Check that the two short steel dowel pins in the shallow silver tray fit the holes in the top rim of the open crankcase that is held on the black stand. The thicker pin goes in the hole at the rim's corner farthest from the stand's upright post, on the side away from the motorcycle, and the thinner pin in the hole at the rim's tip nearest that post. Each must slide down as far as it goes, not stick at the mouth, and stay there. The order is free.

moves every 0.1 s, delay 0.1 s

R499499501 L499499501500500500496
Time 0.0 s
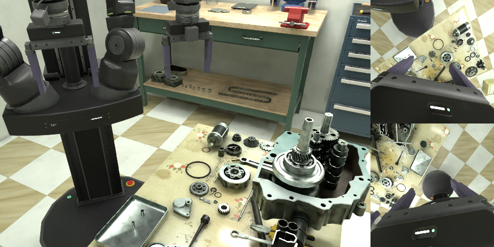C532 R432578413500600500405500470110e358504454 L503588457500600500595500530110e449503519

R494499499 L496505498501504500500
R486500496 L492513493502510500491
R479500493 L488519490503515500500
R475500492 L487522489503518501487
R473499492 L486523488503518501500
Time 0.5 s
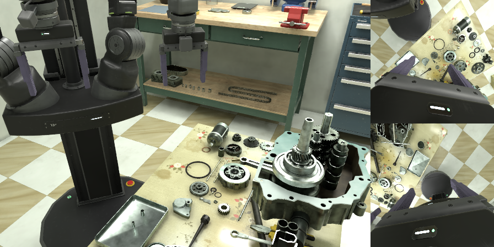C532 R425578411500600500405500470110e354504454 L499594453500600504599500514097e453502518

R472499492 L487523488503518500495
R472499492 L487523488503519499500
R473499492 L487523488503519499495
R475500493 L487523488503518499500
R478500494 L487523488503518499496
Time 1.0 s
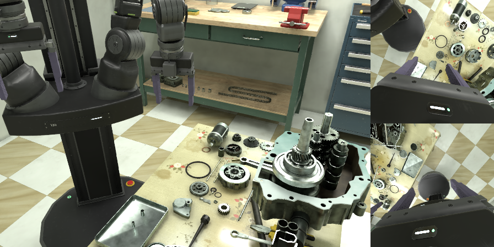C532 R411577406500600500405500470110e344504457 L493607446503599510598500478086e465503513

R485500496 L487523488503518499500
L488523488503518499495
L488523488502518499500
R500499501 L488523487502518498495
R499499501 L488523488502518498500
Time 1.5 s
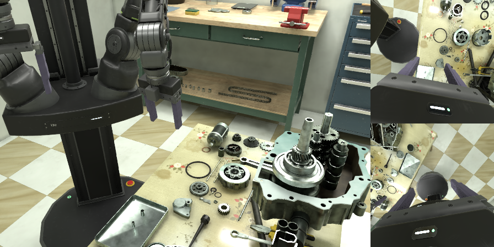C532 R406578404500600500405500470110e341504458 L486621440509599515584500446073e480508502

L488523488502518498495
L487523487502518497500
L487523487502518497495
L488523487502519497500e517520471
L489522487501519497496
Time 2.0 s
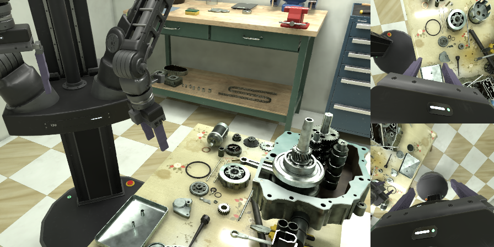C532 R406578404500600500405500470110e341504458 L479634432519597515560500420062e492517487

L488522487501518497500
L488523487501518497495
L488523486501518497500
L488523487500518497495
L488522487500519497500
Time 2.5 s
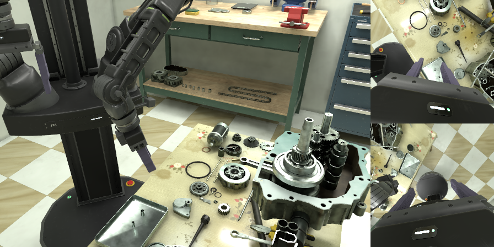C532 R406578404500600500405500470110e341505458 L473647424529595509529501404049e496528470

L487522486500519496495
L487523486500518496500
L488523486499518497495e494521476
L488523486499519497500e494521478
L488522486499519497496
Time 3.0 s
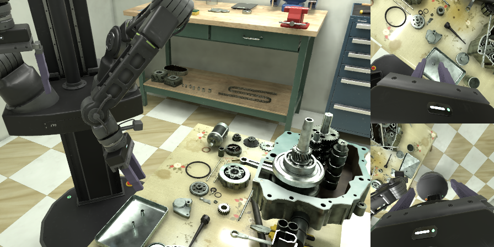C532 R406578404500600500405500470110e341504458 L466660417536593498494500400038e493539455

L487522485499518497500
L487523485498518496496
L487522486498518497500
L488519487498516497500
L492513492499511498500
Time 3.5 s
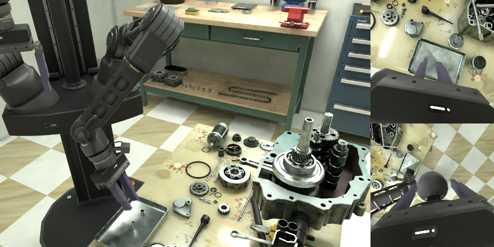C532 R406578404500600500405500470110e341504458 L459673408539591484461500408030e487549444

L496505497
L499500499499501500500
hold
hold
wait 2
L501498502
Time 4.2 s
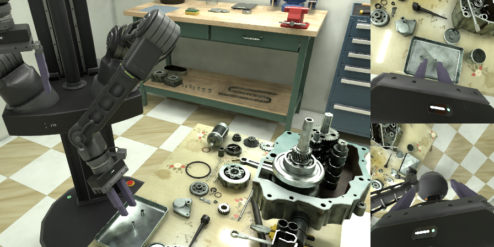C532 R406578404500600500405500470110e341504458 L458676406539590480454500411030e484552441

hold
L500499501
hold
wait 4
L504504495500500500494
L507508490500500500490e505509499
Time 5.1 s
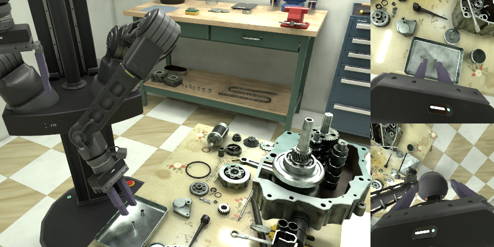C532 R406578404500600500405500470110e341504458 L458676406539590480454500411030e484552441

L509512488
L509514489
L506513493
L502510498
L501505500
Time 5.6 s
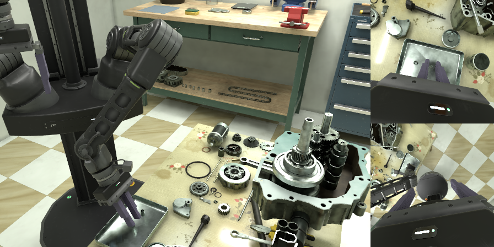C532 R406578404500600500405500470110e341505458 L462683401539590480454500411020e485558440

hold
hold
L500499501500501500480
hold
hold
hold
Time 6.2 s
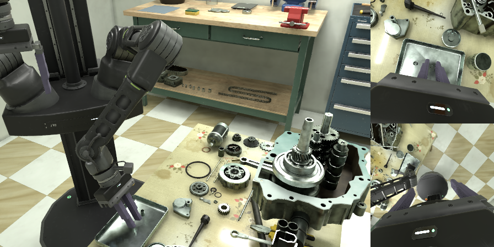C532 R406578404500600500405500470110e341505458 L462684401539590480454500411019e485559439

hold
hold
hold
hold
L500488501
L502475500
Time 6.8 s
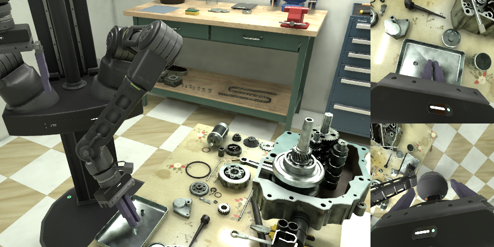C532 R406578404500600500405500470110e341505458 L462684401539590480454500411008e485559439

L511464497499499499500
L521458494499499498500e511470521
L529458491499499497500e513472524
L534462490499499497500
L536462490498499497500
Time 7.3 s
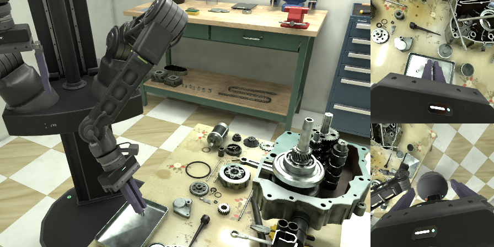C532 R406578404500600500405500470110e341505458 L470665398541589479454500411008e490544449

L536462490498499496500
L536462490499499496500
L535462489498499496500
L535463489498500496500
L535462490498500496500
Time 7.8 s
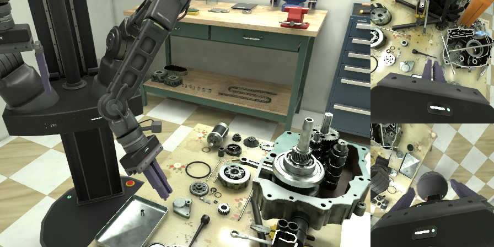C532 R406578404500600500405500470110e341505458 L490644392547585477456500410008e493531462

L536462490498499497500e503488519
L536462489498499497500e503491517
L536464489498499496500e501493514
L536467489498499496500e501495510
L537473487498500496500
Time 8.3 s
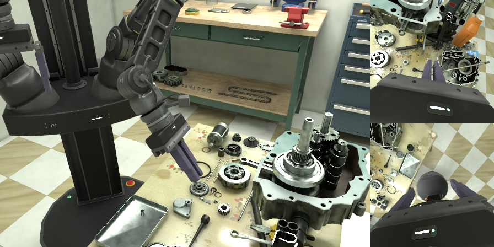C532 R406578404500600500405500470110e341505458 L510624385552581474457499410008e494524472

L539480486498500496500
L539489485498500496500
L536495485498500497500
L531499487498500497500
L525501490
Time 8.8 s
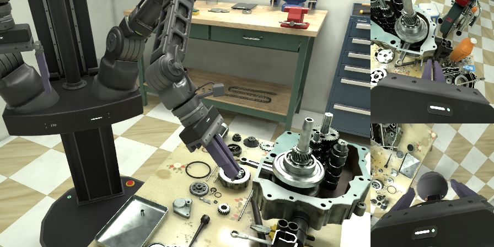C532 R406578404500600500405500470110e341505458 L531615377557577472457499410008e496526472

L513500495499500498500
L503500499
hold
hold
hold
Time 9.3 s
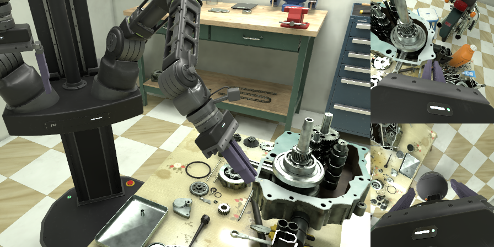C532 R406578404500600500405500470110e341504458 L538616374559575471457499410008e498529470

hold
hold
L498498500
hold
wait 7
L507500498
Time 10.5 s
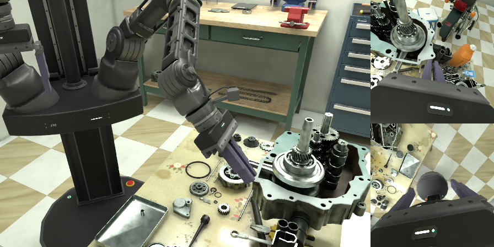C532 R406578404500600500405500470110e341504458 L537616374559575471457499410008e498529470

L515501495
L518502493
L519502493
L517503493
L513503495
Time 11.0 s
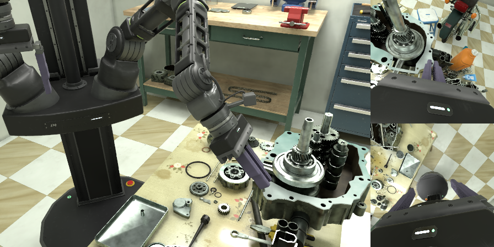C532 R406578404500600500405500470110e341504458 L546617370559576472457500410008e500533468

L507502497
hold
hold
hold
L498499501
hold
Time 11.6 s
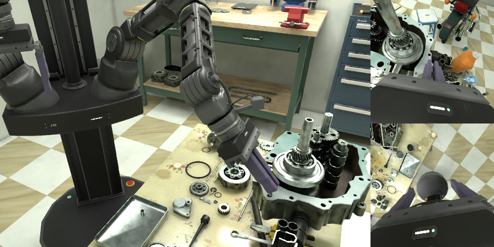C532 R406578404500600500405500470110e341504458 L549618369559575471457499410008e501535466

L498500501
hold
L498501501
hold
L498500502
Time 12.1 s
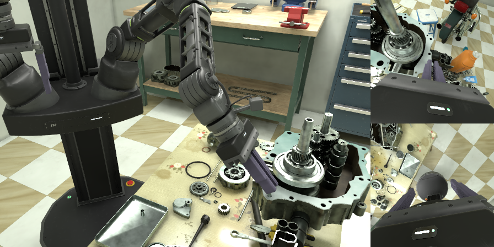C532 R406578404500600500405500470110e341504458 L548619369559575471457499410008e500535466

L499500502500500501500
L499501501501500502500
L500501501502500504500
L500502501504500507500
L501502500505500510500
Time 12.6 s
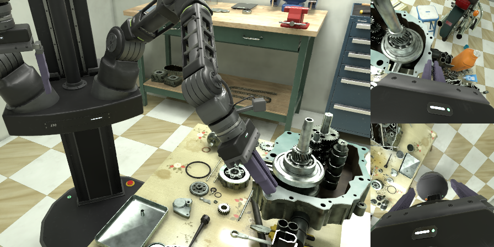C532 R406578404500600500405500470110e341504458 L548619369555579473457499410008e501536466

L502501500505500511500
L502500500504500510500
L501499500503500506500
hold
hold
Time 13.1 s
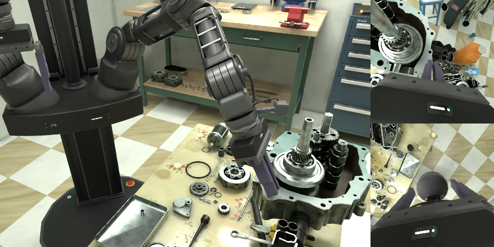C532 R406578404500600500405500470110e341505458 L549620368542589480457500410008e503542463

hold
L499500501500500501500
L499501501501500503500
L499502501
L499502501501500501500
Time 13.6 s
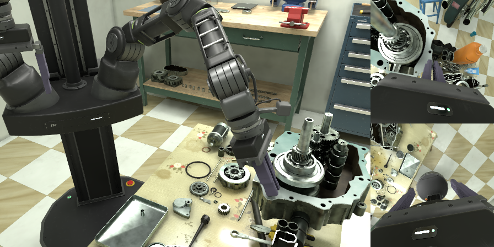C532 R406578404500600500405500470110e341504458 L549621368540590481457499410008e504543463

L499501501
L499502501
L499502501
L499501501
hold
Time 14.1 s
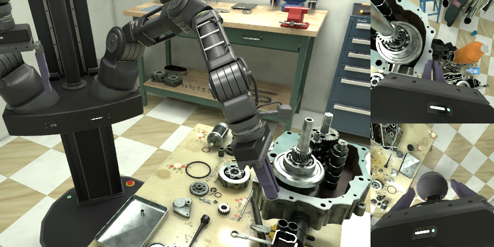C532 R406578404500600500405500470110e341504458 L549622368539590481457500410008e504544462

hold
L499499501500500500510
hold
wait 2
L499499501
hold
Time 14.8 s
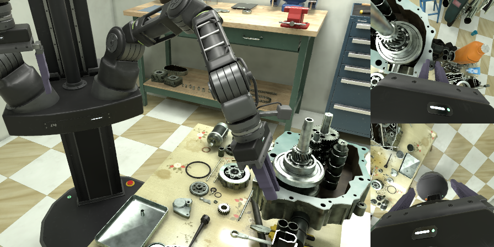C532 R406578404500600500405500470110e341505458 L549623368539590481457500410018e504544462

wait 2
L493491504
L485483507500500500505e499488509
L473483513e497481514
L463488518500500500510e494476517
L456494520
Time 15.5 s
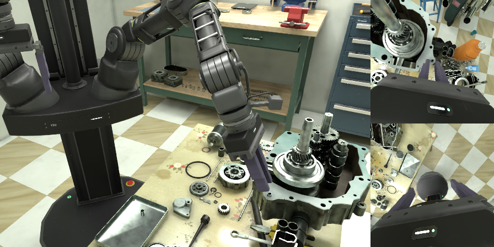C532 R406578404500600500405500470110e341504458 L543618371539590481457500410018e503538466

L454500522500500500503
L455510522
L457518521
L461526521501500501500
L464530520
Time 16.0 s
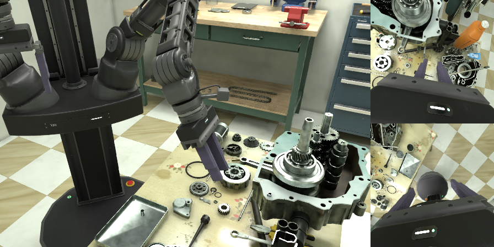C532 R406578404500600500405500470110e341504458 L519621383540590480457500410030e498527474

L464531519
L464531519
L465532520500501500500e501506491
L465532519
L465532519
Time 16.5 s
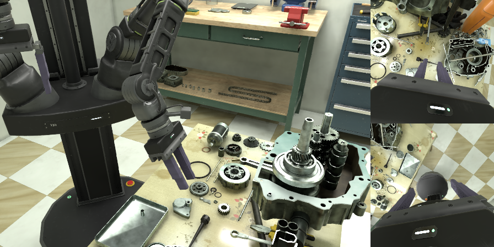C532 R406578404500600500405500470110e341504458 L500638394540590480456500410030e496527471

L465531519
L465531520500501501500
L465532520
L465532519
L465531519e494525473
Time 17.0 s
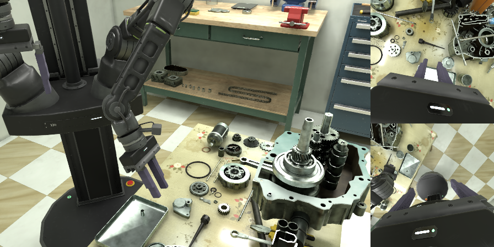C532 R406578404500600500405500470110e341504458 L481656404539590480455499411030e494534461

L465531519500501500500
L466531519
L470528517
L475522514
L486512508
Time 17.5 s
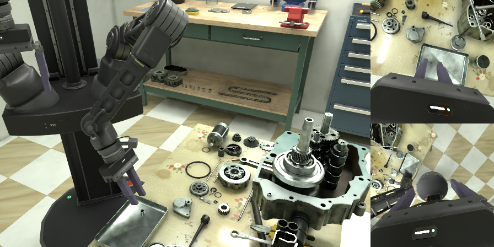C532 R406578404500600500405500470110e341504458 L463673414539590480454500411030e489548446

L495503503
hold
hold
hold
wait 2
L501500500
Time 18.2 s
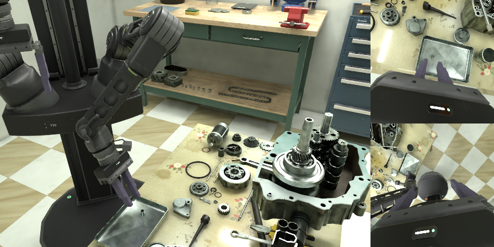C532 R406578404500600500405500470110e341504458 L460676416539590480454500411030e487551443

hold
hold
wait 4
L507503497500500500497
L515507494
L518510493
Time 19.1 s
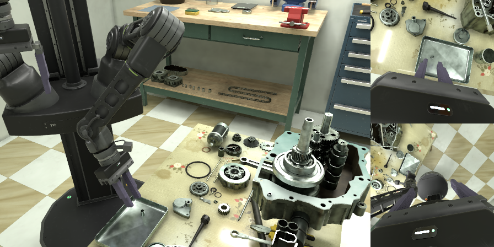C532 R406578404500600500405500470110e341504458 L461677415539590480454500411030e487551443

L518512493500500500495
L511512495e507511500
L505511499
L501506500
hold
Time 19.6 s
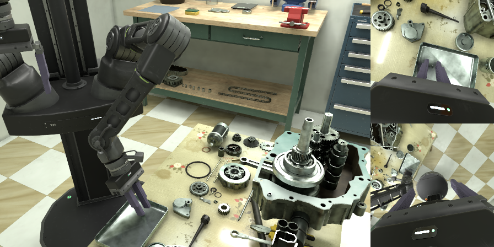C532 R406578404500600500405500470110e341504458 L468684412539590480454500411023e491556444

hold
L500500500500501500477
L500500500
hold
hold
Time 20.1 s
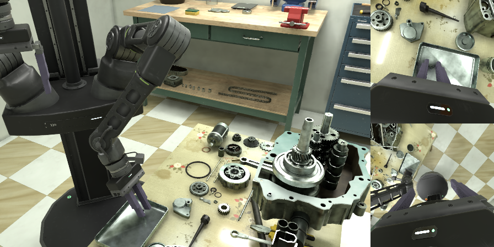C532 R406578404500600500405500470110e341504458 L468684412538590480454500411023e491556443

hold
hold
hold
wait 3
L500487501
L503475502500499500500
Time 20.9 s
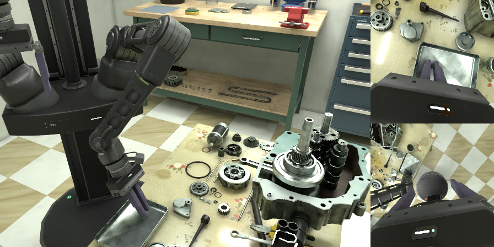C532 R406578404500600500405500470110e341504458 L468684412538590480454500411011e491556443

L512466505499498499500
L523463508499497499500
L533464511498496499500e514466536
L538468513498495499500
L540470514498495499500
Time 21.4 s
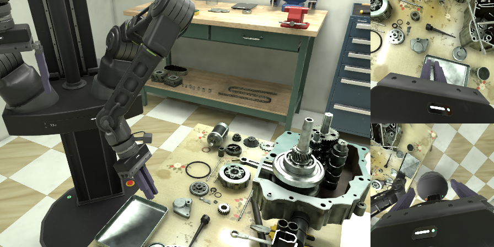C532 R406578404500600500405500470110e341504458 L478667415540589479457498410011e495540456

L540470514498495499500
L540470514497495499500
L539470514497496499500
L539470513498496499500
L540470513498495500500
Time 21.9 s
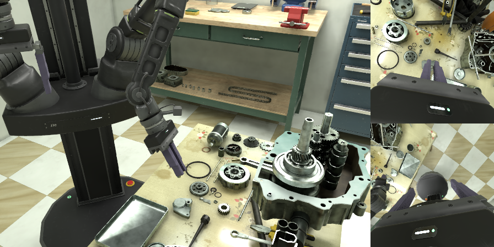C532 R406578404500600500405500470110e341505458 L500651422543588478465494406011e496522479

L540470514498495500500
L539469514497495499500
L539469514497495499500
L539469513498495499500
L539470513498495499500
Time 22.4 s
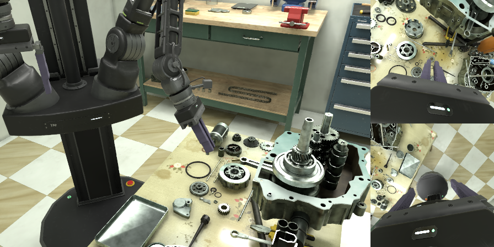C532 R406578404500600500405500470110e341505458 L522634429545586478474489404011e486511499

L539470513497496499500
L540473512497496500500
L541477510497496500500
L541482507497497499500
L541488504498498499500
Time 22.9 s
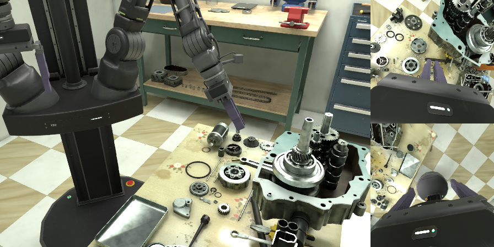C532 R406578405500600500405500470110e341505458 L544619435547585478482484403011e480508507

L540494501498499499500
L537498499497500498500
L533501498
L525502498498500499500
L514501499
